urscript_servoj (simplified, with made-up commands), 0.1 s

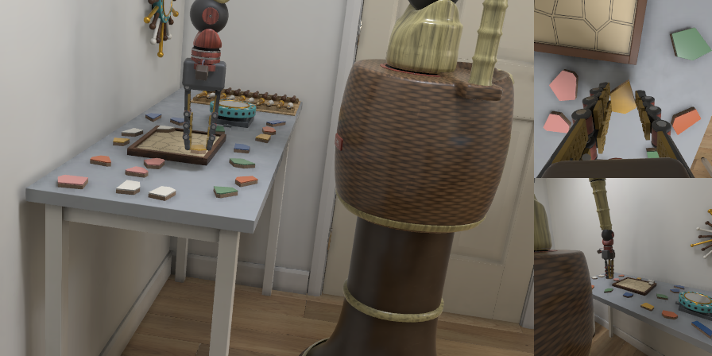R joints -2 26 37 97 1 19 95, 531 22 71, 1 0 -100, -100 7 -1, 33. Torso joints 308. Base. Camera 601 1467 457, -15 -94 -30, -99 13 10
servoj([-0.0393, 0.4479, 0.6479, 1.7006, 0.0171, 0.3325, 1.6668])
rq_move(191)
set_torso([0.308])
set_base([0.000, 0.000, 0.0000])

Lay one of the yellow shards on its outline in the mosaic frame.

servoj([0.0056, 0.4526, 0.6465, 1.6940, -0.0003, 0.3441, 1.3243])
rq_move(196)
set_base([0.000, 0.000, 0.0002])
